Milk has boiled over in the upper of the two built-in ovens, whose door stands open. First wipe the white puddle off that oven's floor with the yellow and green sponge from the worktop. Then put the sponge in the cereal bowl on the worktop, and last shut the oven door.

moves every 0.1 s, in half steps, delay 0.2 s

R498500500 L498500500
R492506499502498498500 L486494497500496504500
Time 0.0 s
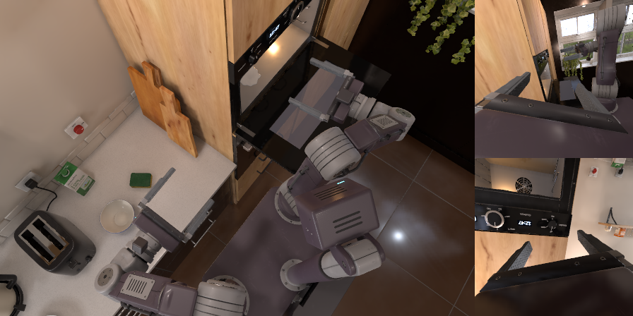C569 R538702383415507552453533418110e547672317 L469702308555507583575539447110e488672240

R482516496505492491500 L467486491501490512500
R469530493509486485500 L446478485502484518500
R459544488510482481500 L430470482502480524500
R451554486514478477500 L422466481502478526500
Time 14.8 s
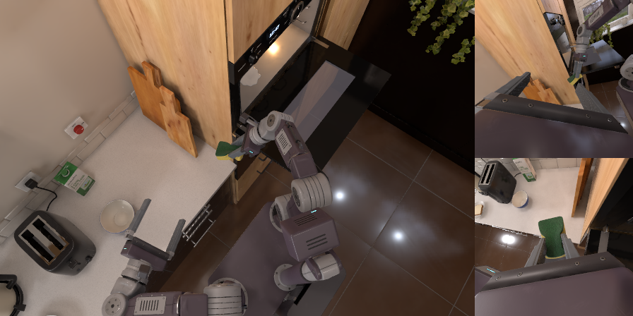C569 R494791370445584501523513596036e544722308 L445741301529518594571562466110e488722240

R578436561506516501500
R572436568510518503500
R565434574512518505500
R552432584515520509500
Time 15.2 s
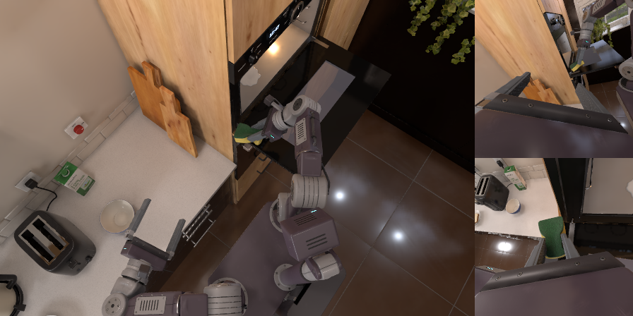C569 R513776384444581513535509593036e543722312 L445741301529518594571562466110e488722240

R536430591515522511500
R516430593517522511500
R500434586517520513500
R488448569515514513500
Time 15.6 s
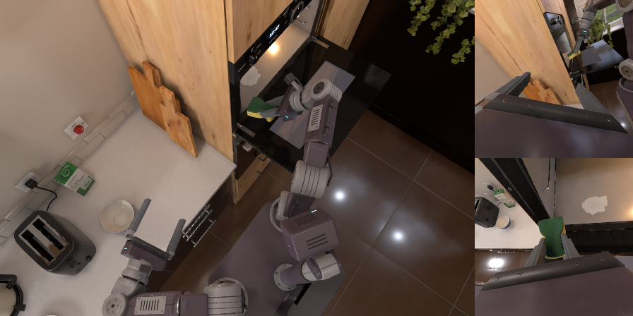C569 R519763401441576528546503589036e545722321 L445741301529518594571562466110e488722240

R486462547511510509500
R490478525
hold
R498498500
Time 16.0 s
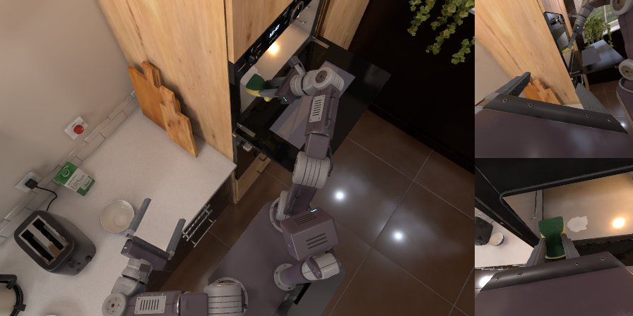C569 R517755411439570537552500585036e545723326 L445741301529518594571562466110e488722240

hold
hold
hold
hold
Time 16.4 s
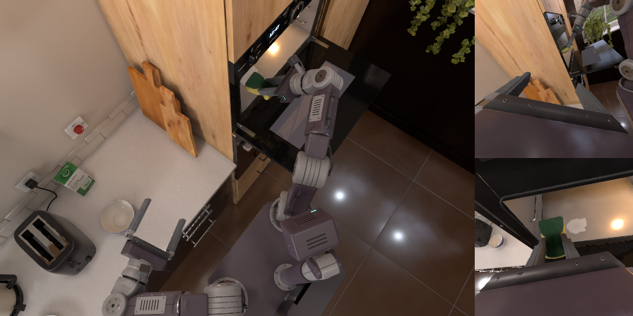C569 R517755412439570538553500585036e545723325 L445741301529518594571562466110e488722240

R496500498
hold
hold
hold
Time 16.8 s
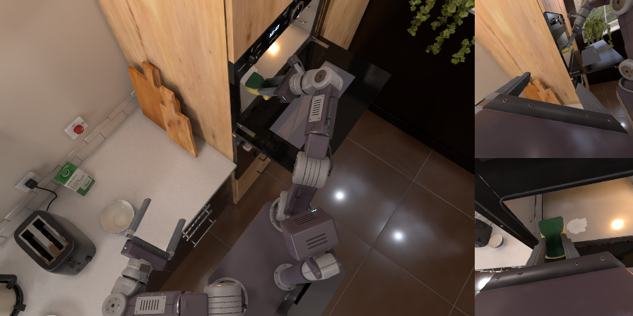C569 R516755411439570538553500585036e545723325 L445741301529518594571562466110e488722240

R497512516500508500500
R495528537500516500500
R487546559500524500500
R481558576498532498500
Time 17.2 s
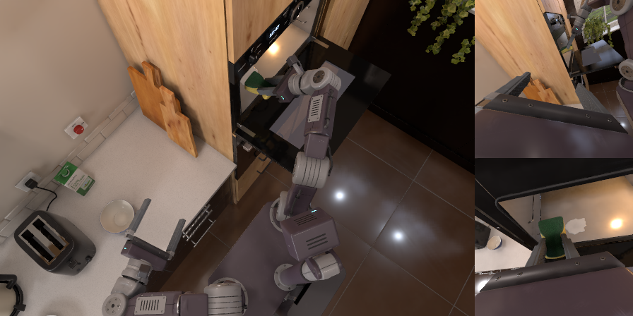C569 R516758415441570541557500582036e545723326 L445741301529518594571562466110e488722240

R467566581498534498500
R455566578500534498500
R448562569500530498500
R447558557500522500500
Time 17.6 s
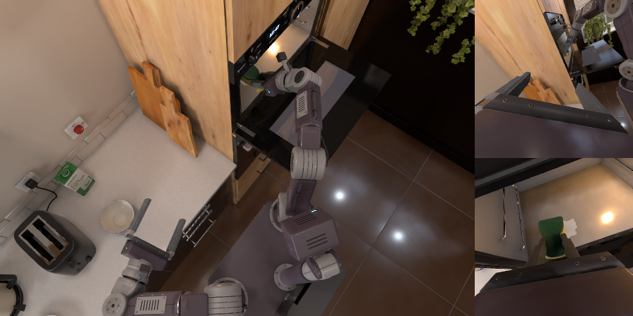C569 R510772432453571552574500567036e543724332 L445741301529518594571562466110e488722240

R452554546502514500500
R459552536502508500500
R466546527
R476538524
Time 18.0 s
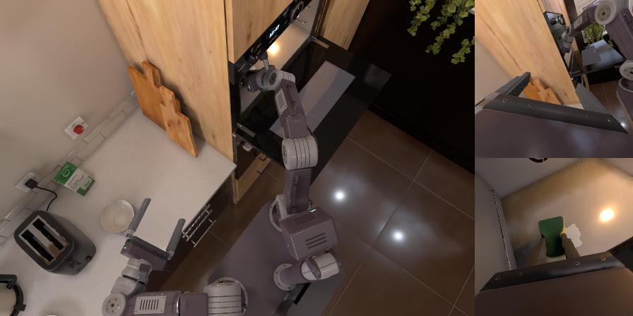C569 R498785443460572557582500558036e538727341 L445741301529518594571562466110e488722240

R504522524
R535510527
R551506534
R560506537500502500500
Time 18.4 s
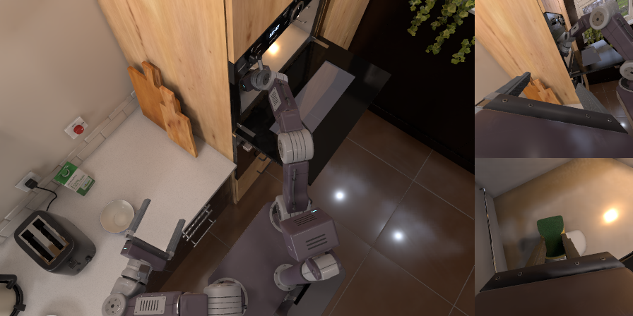C569 R499789447459571557582500558036e538729347 L445741301529518594571562466110e488722240

R559506535
R555504527
R543504504
R528504481
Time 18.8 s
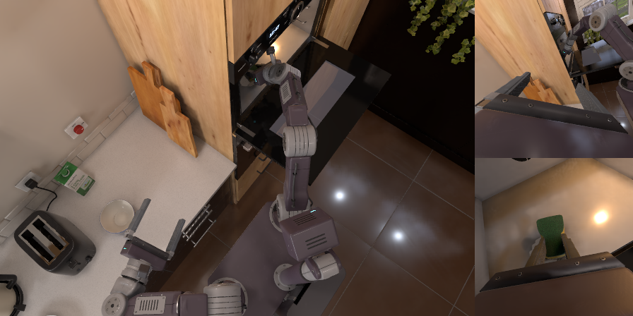C569 R510789454459571558582501557036e541732352 L445741301529518594571562466110e488722240

R521504468
R517502464
R493502465
R467504467
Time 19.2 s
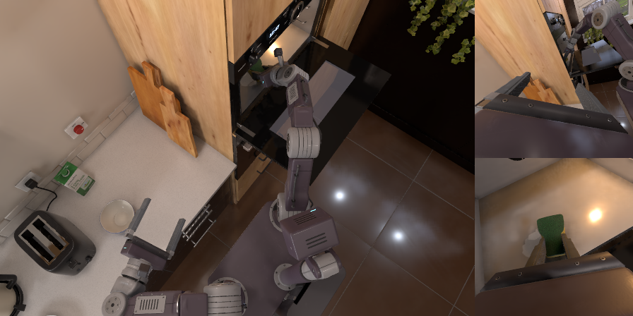C569 R515789449460570558582500557036e543729347 L445741301529518594571562466110e488722241

R449504464
R438504463498498498500
R438502463
R449500466
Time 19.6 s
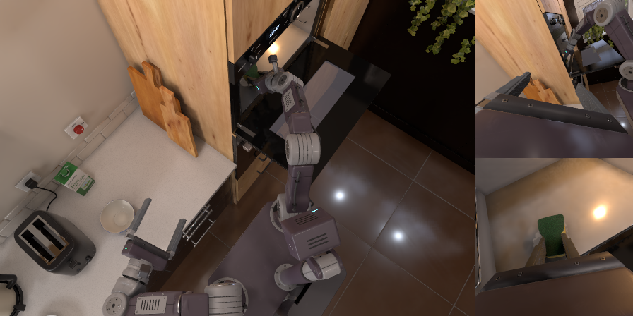C569 R507789443460571558582499557036e540727341 L446741301529518594571562466110e488722240

R479488472498498500500
R510472473
R531454469498496500500
R541442462500494500500
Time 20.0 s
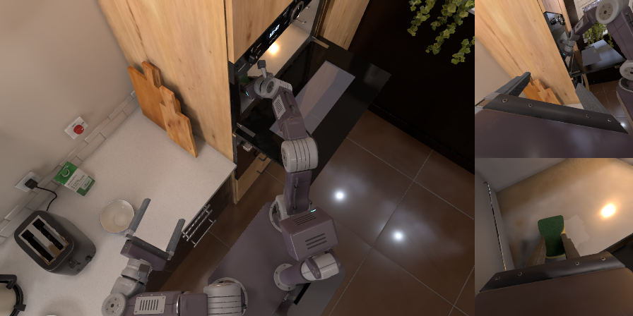C569 R502786437460571558582499557036e540725336 L445741301529518594571562466110e488722240

R546434456500488502500
R550432449500480502500
R543432444500472500500
R533432441502466500500
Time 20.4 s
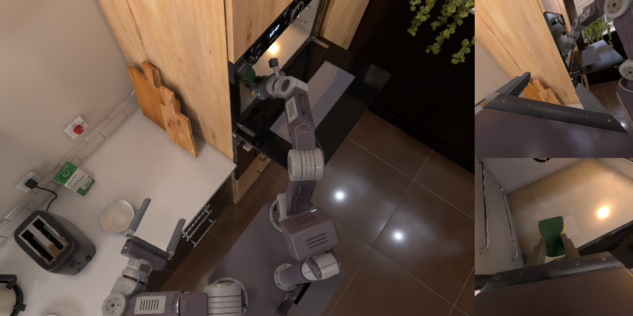C569 R511773428454571554577500564036e543723327 L445741301529518594571562466110e488722240

R521434442502466502500
R509440443500468502500
R502454454500474500500
R499468468500482500500
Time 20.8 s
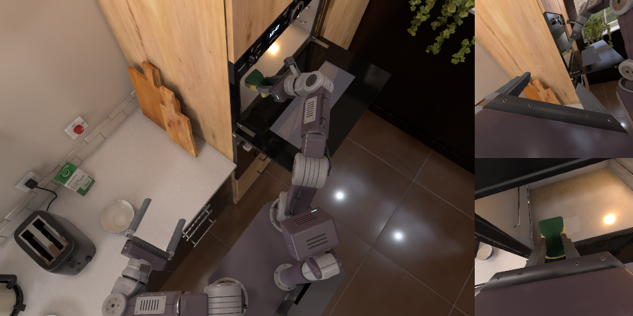C569 R517760416443570543560500580036e545722325 L445741301529518594571562466110e488722240

R496482482
hold
hold
hold
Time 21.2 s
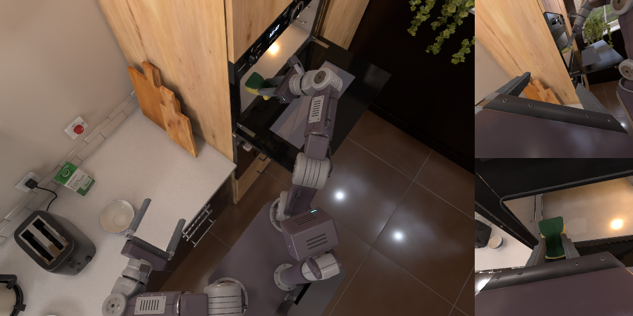C569 R516755411439570539553500585036e545722325 L445741301529518594571562466110e488722240

hold
R507512483498496496500
R513526465493492493500
R513544441489490489500
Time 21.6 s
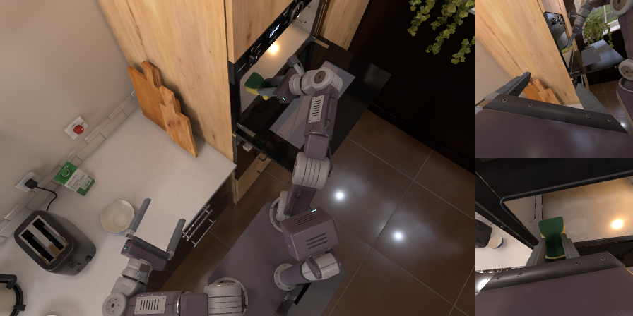C569 R517756410440570537552500585036e545722324 L445741301529518594571562466110e488722240

R509558423485486487500
R496566412483482485500
R480568409483482485500
R460566415483482485500
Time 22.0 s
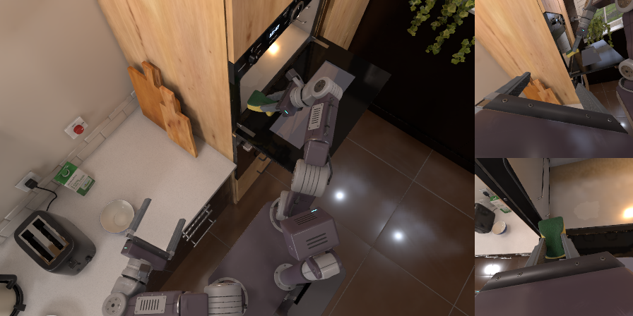C569 R519768396443578525544504590036e544722317 L445741301529518594571562466110e488722240

R445564425483482487500
R434562434485482491500
R426558440489484493500
R419554447491486495500
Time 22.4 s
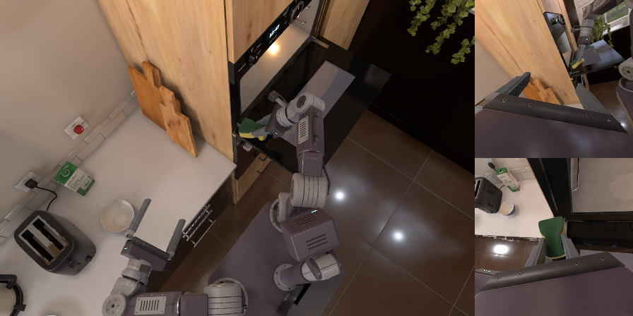C569 R508782379448585509533511594036e543722310 L445741301529518594571562466110e488722240

R415552451494488497500
R412550456496488496500
R408548458496490498500
R404546462498492500500
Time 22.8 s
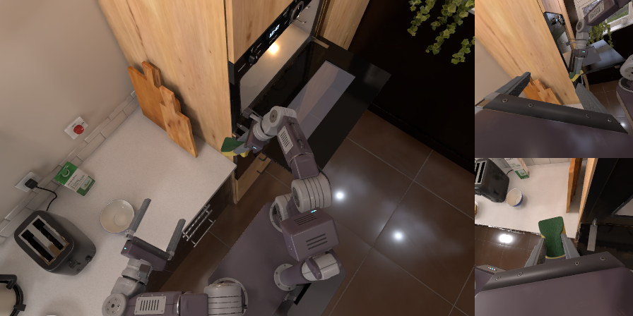C569 R490794368451587500524514596036e545722310 L445741301529518594571562466110e488722240

R404546464500492502500
R402546465502494504500
R403544467502496504500
R403544467502496504500
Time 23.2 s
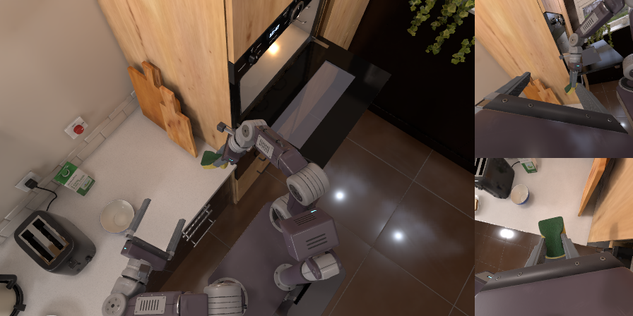C569 R471804360452588497519514597036e541722317 L445741301529518594571562466110e488722240

R403544467504496504500
R403544467504496504500
R402544465505498506500
R402544465505498506500
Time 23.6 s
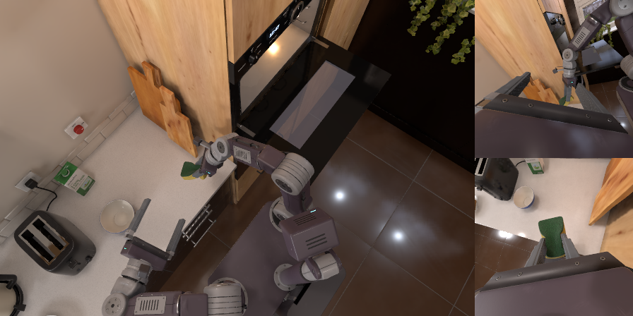C569 R450814353452588498515511598036e530724324 L445741301529518594571562466110e488722240

R402544465505496506500
R402544465505496506500
R404546464505498506500
R404546464505498508500
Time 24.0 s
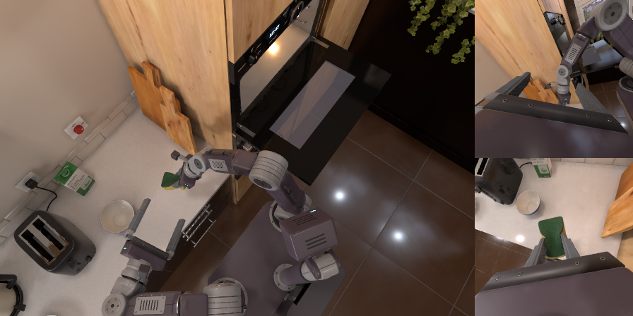C569 R430825345450587500513508599036e513729327 L445741301529518594571562466110e488722240

R404548462505498510500
R404548462505496510500
R404548462505496510500
R404548462503496512500
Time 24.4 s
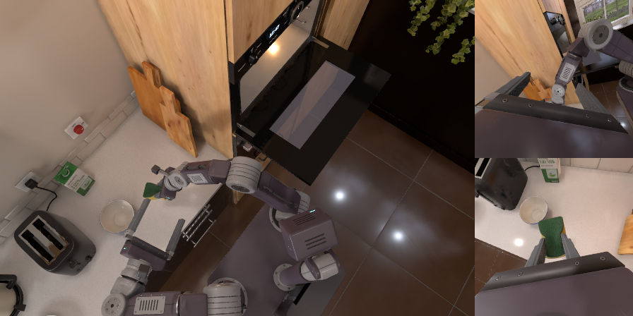C569 R411836338447585502510504599036e497740325 L445741301529518594571562466110e488722240

R406550462503496514500
R406550462503496514500
R408550460503496514500
R412548460503496516500
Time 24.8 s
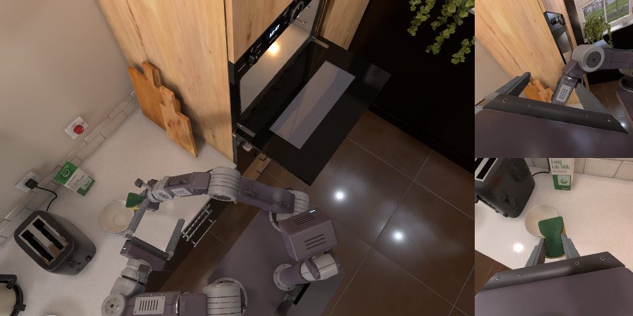C569 R391847330441581503507502600036e483755322 L445741301529518594571562466110e488722240

R420544463503496516500
R437534470501498514500
R458524480501498510500
R479510490
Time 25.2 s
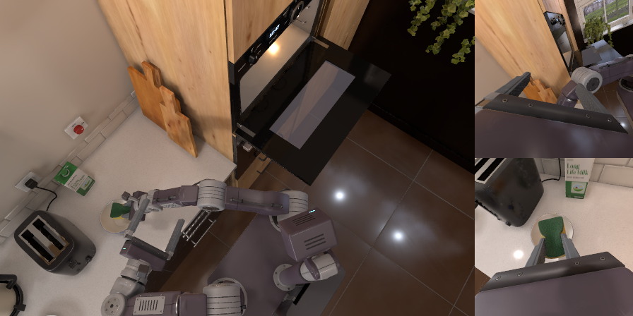C569 R374857323434575503504500600036e474773318 L444741301529518594571562466110e488722240

R494500497500500504500
hold
R502498500
hold
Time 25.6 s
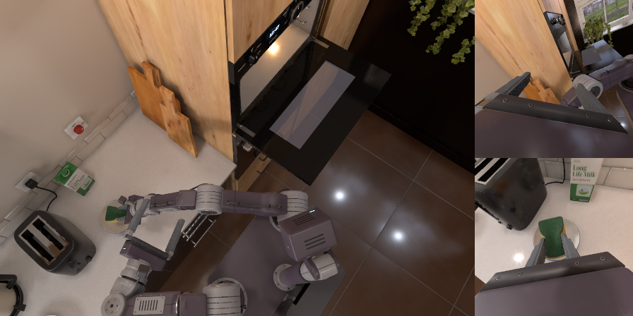C569 R372858321432574503504499600036e473777317 L445741301529518594571562466110e488722240

hold
hold
hold
hold
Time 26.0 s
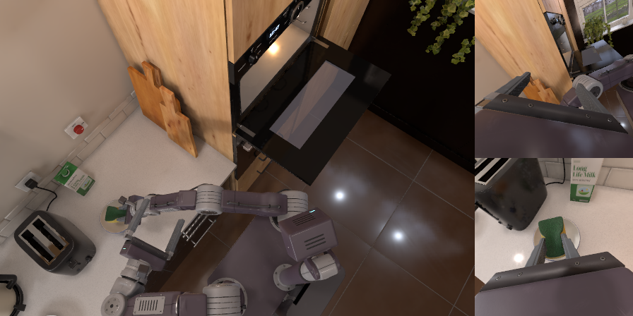C569 R371858321432574503504500600036e473777317 L445741301529518594571562466110e488722240

R506496501
hold
R504496502
hold
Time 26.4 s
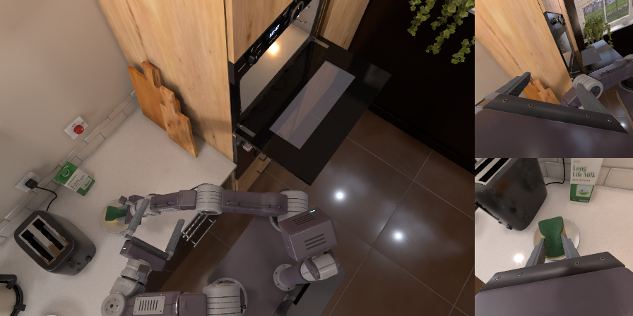C569 R372858321432574503504500600036e473776318 L445741301529518594571562466110e488722240

hold
R492510503500500504500
R482526504499500506500
R478542504499500508500
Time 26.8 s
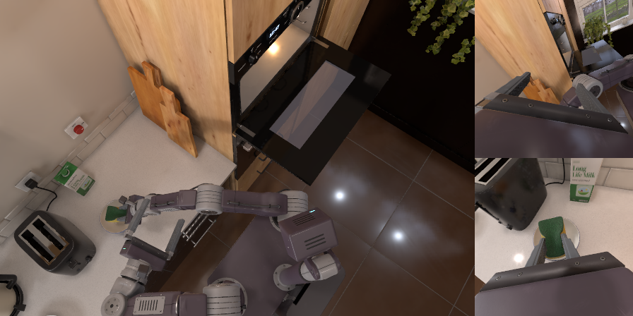C569 R371859322432573503504499600036e473778318 L445741301529518594571562466110e488722240

R478550504501500508500
R486554503
R494552501
R500544500
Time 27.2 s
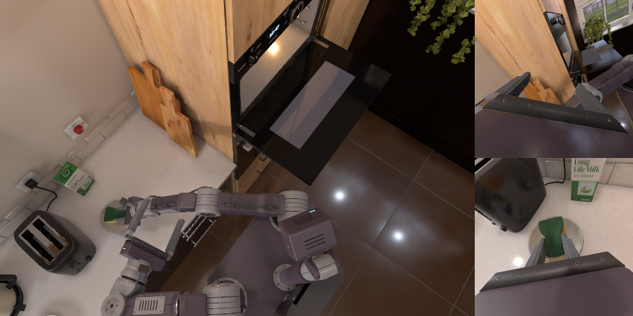C569 R366870322429570503504500600036e471792318 L445741301529518594571562466110e488722240

R502534500
R504518500
hold
hold
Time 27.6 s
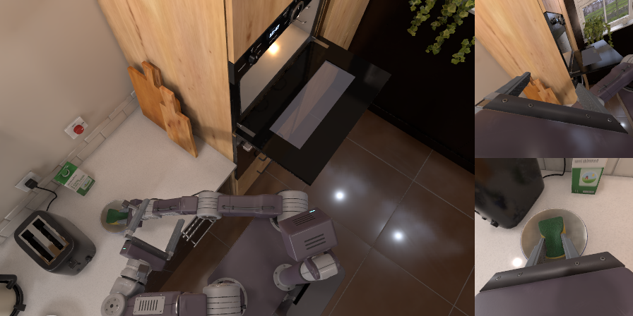C569 R366877322429570503504500600036e472801318 L445741301529518594571562466110e488722240

hold
R502498502500500502528
hold
hold
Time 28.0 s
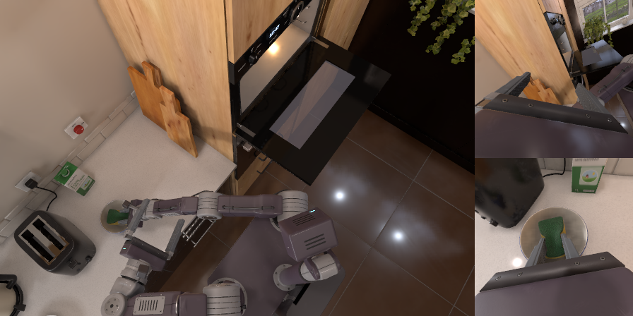C569 R366877322428570503504500600036e472800318 L445741301529518594571562466110e488722240

hold
hold
hold
hold
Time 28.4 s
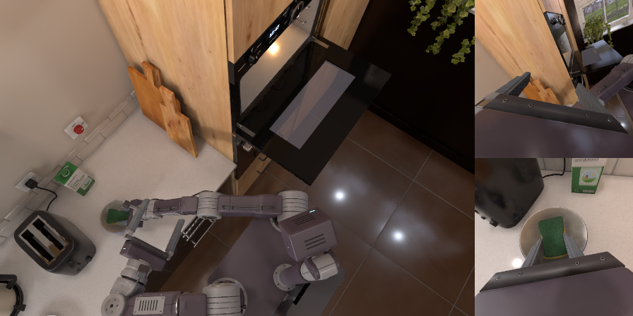C569 R366878322428569503504500600064e472800318 L445741301529518594571562466110e488722240

hold
R504486500500500500503
R506468499
R514448499500500498506
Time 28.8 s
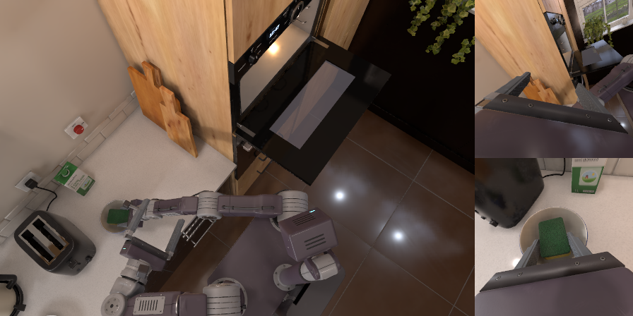C569 R366877322428570503504500600067e471799318 L445741301529518594571562466110e488722240

R524436500500500496500
R538430499499500492507
R558432499499500488500
R570436498499500484506
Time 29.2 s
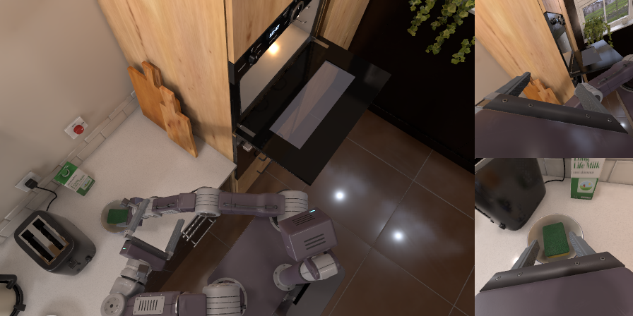C569 R370865322430571503504500600080e472782318 L445741301529518594571562466110e488722240

R572442498498502482500
R564450498499500484504
R550460500499500486500
R534474501499500490500
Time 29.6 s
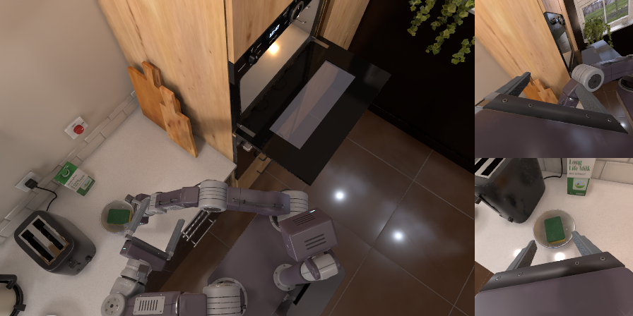C569 R384852321438578502504500600090e479762318 L445741301529518594571562466110e488722240

hold
hold
hold
R502498500
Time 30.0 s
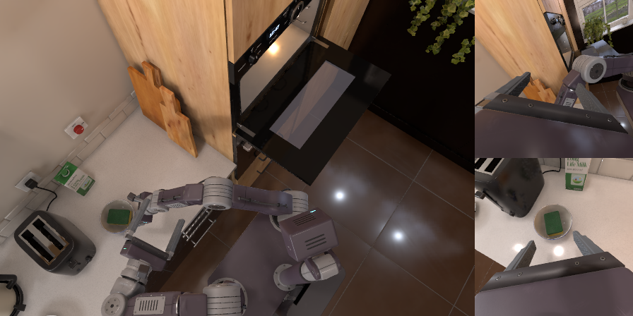C569 R388849321441581502504500600090e481758318 L445741301529518594571562466110e488722240

R506496501
R519486508500500498500
R536476517
R559462529498502496500
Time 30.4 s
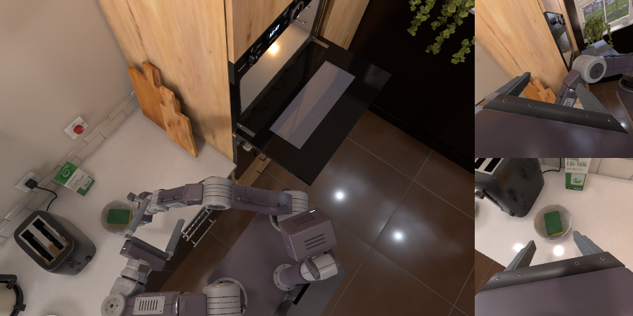C569 R389848322442581502504500600090e482757318 L445741301529518594571562466110e488722240

R576450537497504494500
R584444541497504494500
R590444542497502494496
R592444544495502494500
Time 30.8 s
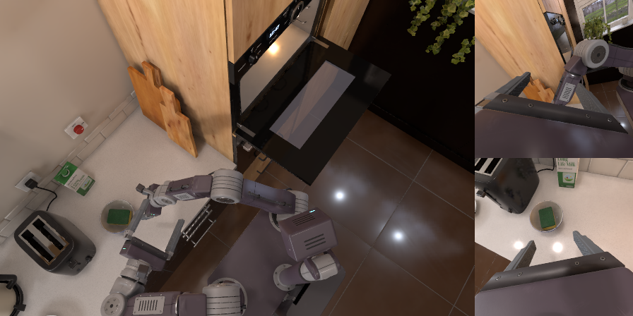C569 R403839329444583502506502600090e492744321 L445741301529518594571562466110e488722240

R592446544495502494492
R592448544496502496500
R594448544496502496495
R594450544494502497500
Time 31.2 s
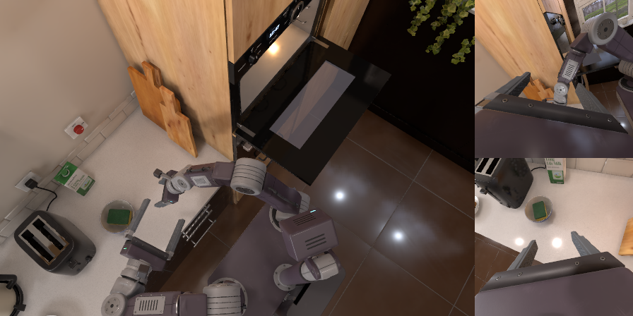C569 R422827338446584500507505600082e508732325 L445741301529518594571562466110e488722240

R594452544494502499495
R594452544494502501500
R594452544494502501495
R594454544494502501500
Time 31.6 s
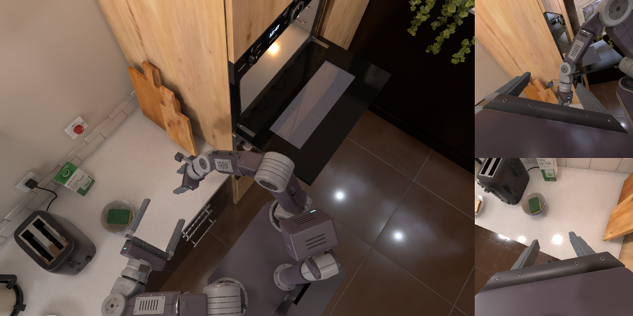C569 R442816347446584497509509599072e526724324 L445741301529518594571562466110e488722240

R594456542494502503495
R596456540494502505500
R596456538496502504495
R598458537498504504500
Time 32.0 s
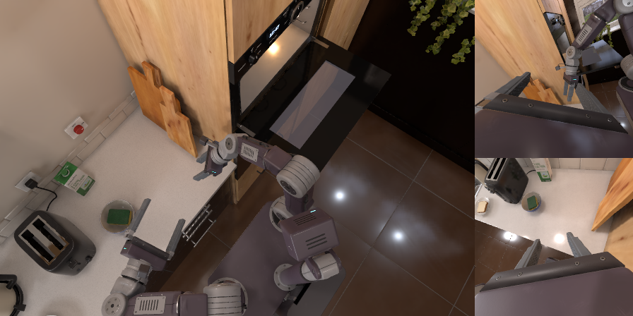C569 R464805357442581494510514598057e540722319 L445741301529518594571562466110e488722240

R600460535498504504495
R601462533500504504500
R603466531500506504494
R603470531502506502500
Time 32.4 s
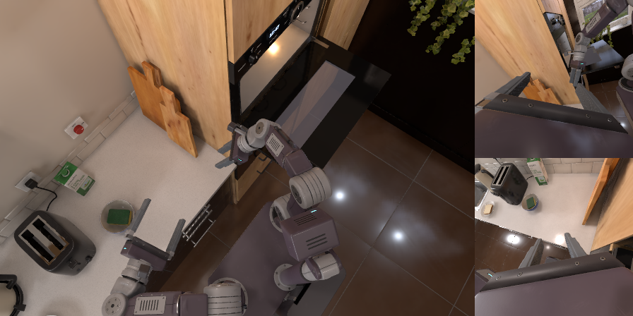C569 R485797364438578496512515598046e545722311 L445741301529518594571562466110e488722240

R605472531502508502495
R607474529504508504500
R607476527504510504495
R609478524505510506500
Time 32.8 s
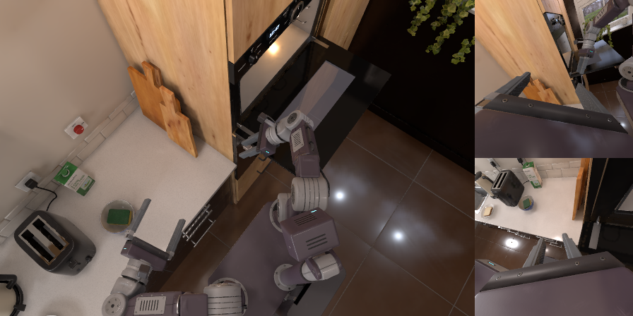C569 R505791370435576500517514598041e542722309 L445741301529518594571562466110e488722240

R610480520505510506494
R610482518507512505500
R610482516507514505495
R610482512507514507500
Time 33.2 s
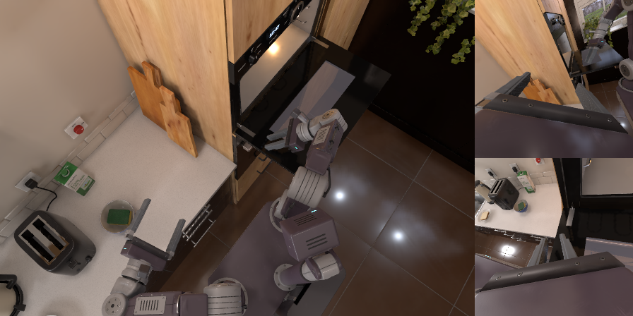C569 R528787374431572509524511596030e543722315 L445741301529518594571562466110e488722240

R611484510507514509494
R613488510509516509500
R613492510511516509495
R611494510511516509500
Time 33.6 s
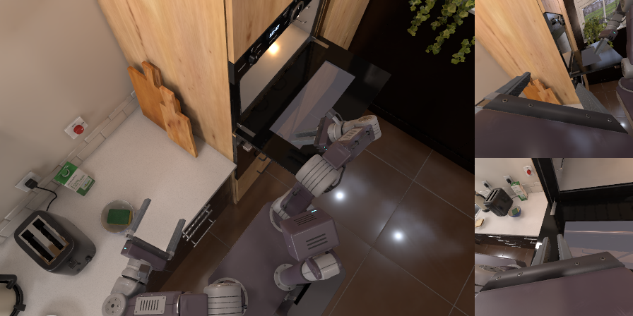C569 R552783377428566521534507594019e553723323 L445741301529518594571562466110e488722240

R611498510511516509495
R611506510511516509500
R610514512511516511492
R608524516513516513500
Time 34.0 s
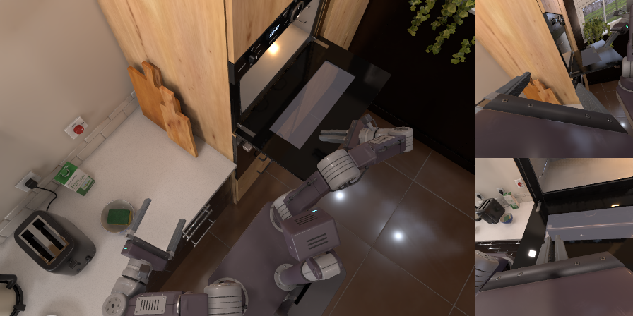C569 R575783379427558535544502590008e570728328 L445741301529518594571562466110e488722240

R606532519513516513500
R599544525513516515500
R591554532516516517500
R580562539516516519500
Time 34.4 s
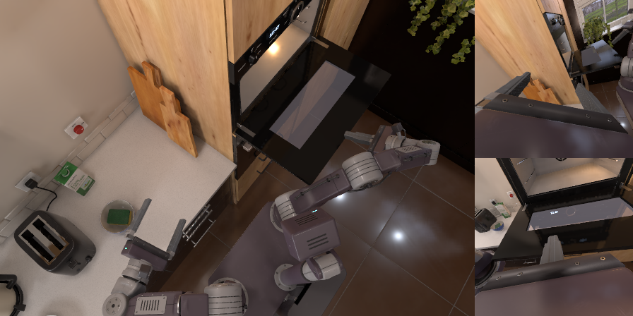C569 R598789383425547548554499584000e590742331 L446741301529518594570562466110e488722240

R570570544516516519500
R559578549516516519500
R549582552516518521500
R539582551516518521500
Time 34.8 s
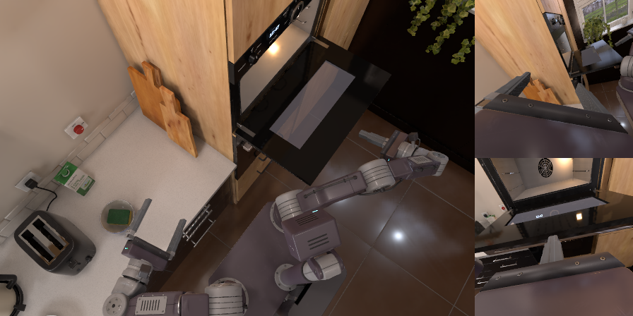C569 R615806393426527561563498577000e606764334 L446741301529518594570562466110e488722240

R528578546516516521500
R517564537514514517500
R510546525509510511500
R503524514505506506500
